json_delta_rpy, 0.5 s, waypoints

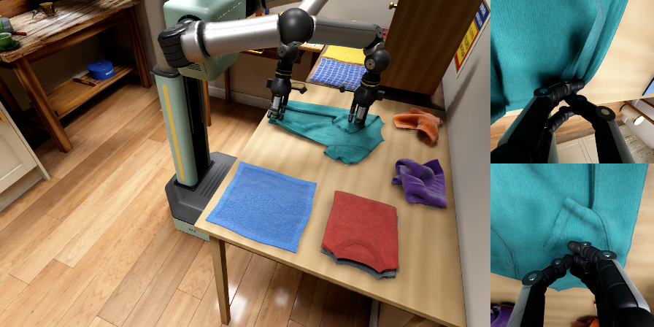R 645 14 840, -1 0 -100, -9 100 0, 0, tips 0 -7 143, 23 2 146, 0 7 148, -23 2 146. L 352 -72 833, -1 -34 -94, 9 -94 34, 0, tips 0 -4 140, 23 9 141, 0 -13 150, -23 8 141. Base. Camera 614 -1000 1508, -28 66 -70, 92 39 1

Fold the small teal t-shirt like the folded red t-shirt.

{"right": {"position": {"x": -0.2, "y": 1.2, "z": -6.9}, "rotation": {"roll": 0.2, "pitch": -0.1, "yaw": -0.1}, "thumb": {"thumb_x": 0.0, "thumb_y": 15.0, "thumb_z": -8.0}, "index": {"index_x": 0.0, "index_y": -11.0, "index_z": -4.0}, "middle": {"middle_x": 0.0, "middle_y": -14.0, "middle_z": -6.0}, "ring": {"ring_x": 0.0, "ring_y": -10.0, "ring_z": -4.0}}, "left": {"position": {"x": -0.3, "y": 0.4, "z": -0.8}, "rotation": {"roll": -0.1, "pitch": 0.0, "yaw": -0.2}, "thumb": {"thumb_x": 0.0, "thumb_y": -11.9, "thumb_z": -8.0}, "index": {"index_x": 0.0, "index_y": -1.0, "index_z": -0.4}, "middle": {"middle_x": 0.0, "middle_y": 21.9, "middle_z": -9.4}, "ring": {"ring_x": 0.0, "ring_y": 0.2, "ring_z": -0.2}}, "base": {"forward": -0.4, "left": 0.3, "turn_left": 0.0}}
